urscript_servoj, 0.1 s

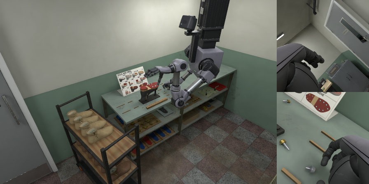R joints -45 34 84 -32 -19 111, 182 -525 32, 12 13 -98, 65 -76 -2, 16, tips 16 25 108, 23 67 110, 5 43 74, -11 40 66, -27 38 59. L joints 44 12 138 1 -105 0, 514 339 673, 63 20 -75, -77 -1 -64, 96, tips 15 12 123, 26 -105 124, 5 -106 125, -16 -106 122, -40 -102 103. Torso joints 658. Base. Camera 679 1362 1232, -5 -84 -54, -100 9 -3
servoj([-0.7884, 0.6015, 1.4593, -0.5508, -0.3329, 1.9436]) # right
rq_move(214) # right
set_thumb([0.016, 0.025, 0.108]) # right
set_index([0.023, 0.067, 0.110]) # right
set_middle([0.005, 0.043, 0.074]) # right
set_ring([-0.011, 0.040, 0.066]) # right
set_little([-0.027, 0.038, 0.059]) # right
servoj([0.7658, 0.2155, 2.4093, 0.0097, -1.8337, 0.0053]) # left
rq_move(0) # left
set_thumb([0.015, 0.012, 0.123]) # left
set_index([0.026, -0.105, 0.124]) # left
set_middle([0.005, -0.106, 0.125]) # left
set_ring([-0.016, -0.106, 0.122]) # left
set_little([-0.040, -0.102, 0.103]) # left
set_torso([0.658])
set_base([0.000, 0.000, 0.0000])

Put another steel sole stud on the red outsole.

servoj([-0.7659, 0.5889, 1.4475, -0.5282, -0.3361, 1.9080]) # right
set_thumb([0.016, 0.025, 0.109]) # right
set_index([0.023, 0.068, 0.110]) # right
set_middle([0.005, 0.043, 0.073]) # right
set_little([-0.027, 0.037, 0.059]) # right
